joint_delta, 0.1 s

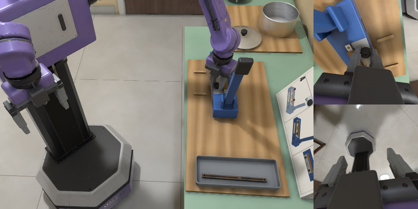R joints 170 25 32 117 -5 -82 65, 396 -153 371, 0 0 -100, 0 -100 0, 94. L joints 135 34 -7 99 -23 -39 -70, 463 435 88, 0 0 -100, -98 -20 0, 25. Torso joints 758. Base. Camera 916 -250 957, -48 41 -78, 67 74 -3

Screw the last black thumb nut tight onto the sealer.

L509586557501360443209475 B500500500
